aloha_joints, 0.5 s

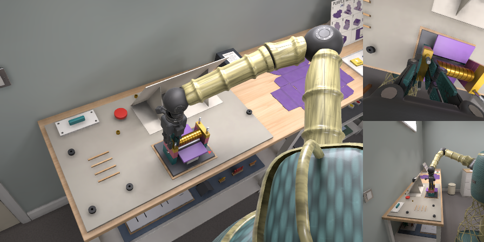R joints 121 50 47 125 -83 -65 75, 599 -222 148, 0 0 -100, -16 -99 0, 19. Torso joints 729. Base. Camera 130 248 1097, 43 -46 -78, -65 -76 10
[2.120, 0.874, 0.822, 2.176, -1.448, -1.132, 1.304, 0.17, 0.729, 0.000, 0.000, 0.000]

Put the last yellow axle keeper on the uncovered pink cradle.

[2.120, 0.876, 0.821, 2.174, -1.447, -1.131, 1.301, 0.29, 0.729, 0.000, 0.000, 0.000]
